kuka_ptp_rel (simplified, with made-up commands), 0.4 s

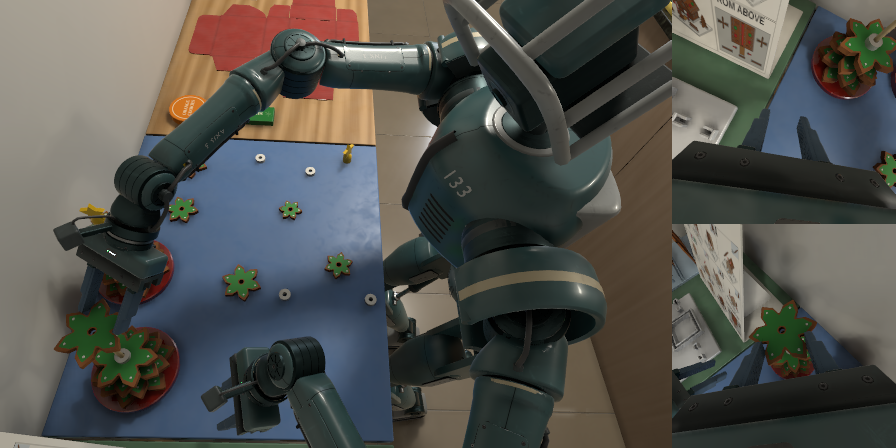R joints 99 -7 -105 51 -67 39 -10, 609 193 214, 35 62 -70, 88 -47 1, 56. L joints 71 71 -89 131 -140 75 82, 441 294 84, 55 14 -82, 24 -97 0, 39. Torso joints 368. Base. Camera 308 422 829, -5 -55 -84, -100 -1 6

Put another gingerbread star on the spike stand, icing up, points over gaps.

R: PTP_REL {A1 -4.22, A2 -0.31, A3 -1.90, A4 -0.19, A5 -1.90, A6 -3.77, A7 -0.34}
R: GRIP(46.3)
